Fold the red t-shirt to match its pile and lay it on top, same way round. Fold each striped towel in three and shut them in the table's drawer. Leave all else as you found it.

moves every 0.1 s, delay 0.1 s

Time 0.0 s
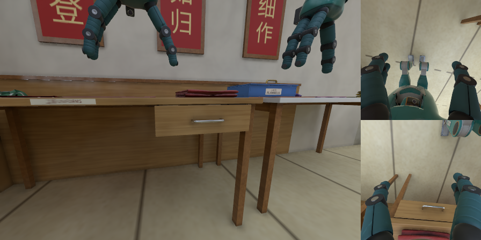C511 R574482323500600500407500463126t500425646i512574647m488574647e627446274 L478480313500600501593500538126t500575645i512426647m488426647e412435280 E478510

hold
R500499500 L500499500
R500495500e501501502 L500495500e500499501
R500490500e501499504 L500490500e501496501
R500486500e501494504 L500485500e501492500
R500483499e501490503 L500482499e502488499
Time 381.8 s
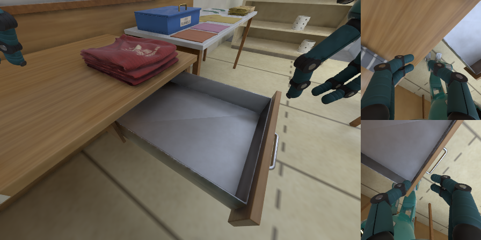C549 R556530294494600502600506503040t500471646i512528647m488528647e626479256 L427518300500600500600500508028t500523646i512478647m488478647e375447248 E495548

R481494506499496495500
R493498502
hold
hold
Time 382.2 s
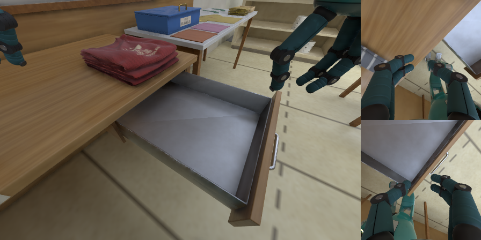C549 R549528296500600500600500507040t500471646i512528647m488528647e616481267 L427518300500600500600500508028t500523646i512478647m488478647e375447248 E495548

hold
hold
R500500501
hold
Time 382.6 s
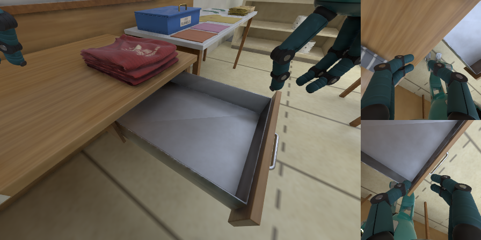C549 R549528296500600500600500507040t500471646i512528647m488528647e616481267 L427518300500600500600500508028t500523646i512478647m488478647e375447248 E495548

hold
hold
B501501503
B502503510
R500500501 B504505520
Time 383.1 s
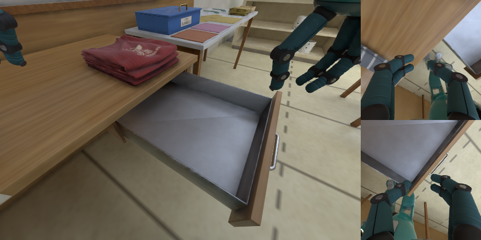C549 R549528296500600500600500507040t500471646i512528647m488528647e617481266 L427518300500600500600500508028t500523646i512478647m488478647e375447248 E495548

B507507530
B509510540
B510513549
B512515558
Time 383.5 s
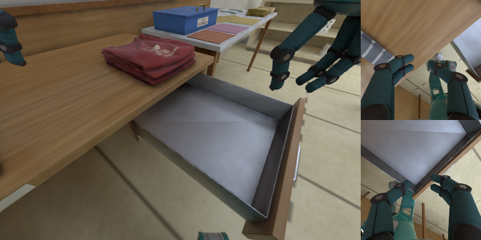C549 R549528296500600500600500507040t500471646i512528647m488528647e618481264 L427518300500600500600500508028t500523646i512478647m488478647e376447250 E495548

B513516565
B514518571
B515520575
B516520578
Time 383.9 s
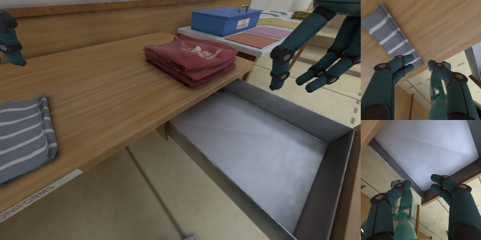C549 R549528296500600500600500507040t500471646i512528647m488528647e619481263 L427518300500600500600500508028t500523646i512478647m488478647e377447251 E495548

B516521580
B516521581
B516520579
B516519576
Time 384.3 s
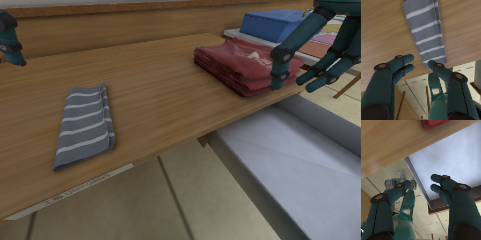C549 R549528296500600500600500507040t500471646i512528647m488528647e619481262 L427518300500600500600500508028t500523646i512478647m488478647e377447251 E495548

B515519573
B513517566
B512516561
B511513553
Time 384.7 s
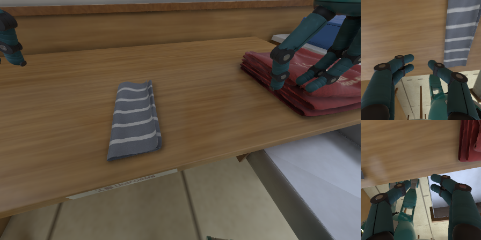C549 R549528296500600500600500507040t500471646i512528647m488528647e619481263 L427518300501600500600499508028t500523646i512478647m488478647e377447250 E495548

B510511544
B507508534
B505506525
B503504515
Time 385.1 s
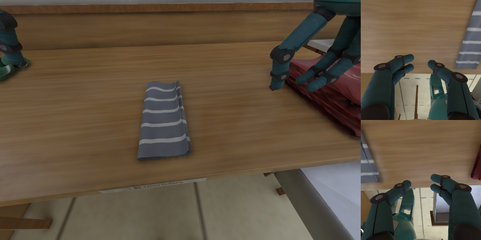C549 R549528296500600500600500507040t500471646i512528647m488528647e617481265 L427518300501600500600499508028t500523646i512478647m488478647e376447249 E495548

hold
hold
hold
hold
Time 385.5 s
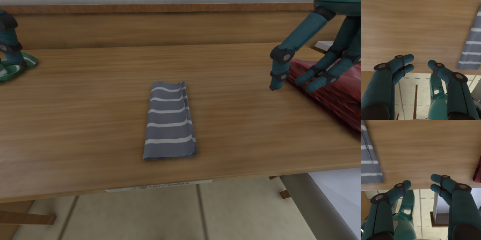C549 R549528296500600500600500507040t500471646i512528647m488528647e616481267 L427518300500600500600500508028t500523646i512478647m488478647e375447248 E495548

hold
hold
E507492
E517479
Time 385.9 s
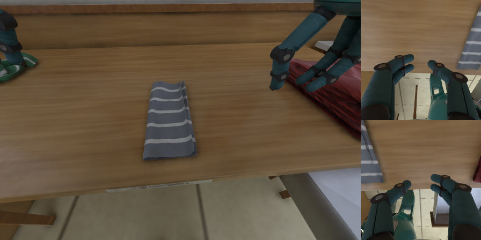C549 R549528296500600500600500507040t500471646i512528647m488528647e617481267 L427518300500600500600500508028t500523646i512478647m488478647e375447248 E495548

E523472
hold
hold
hold
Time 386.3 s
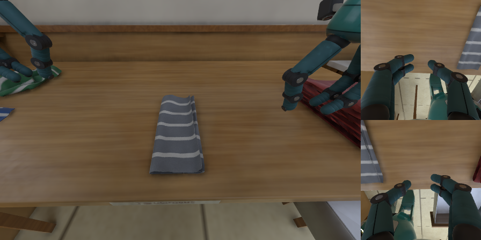C543 R555530291500600500600500499040t500471646i512528647m488528647e619483256 L433520304500600500600500501028t500523646i512478647m488478647e377449257 E499543

hold
hold
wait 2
R496499499500503500500 L505499505500503500500t500505500i500495500m500496500
R492498499500506500500 L509500510500506500500t500506500i500494500m500494500
